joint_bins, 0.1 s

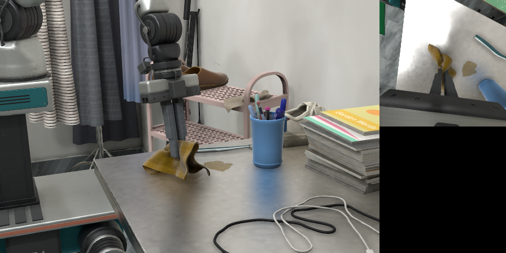R joints 36 39 -17 111 16 22 13, 328 -403 808, 5 -18 -98, 97 23 1, 8. Torso joints 160. Camera -31 -1560 1212, 30 91 -28, 95 -32 -3

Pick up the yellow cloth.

130 127 133 128 125 125 119 9 128
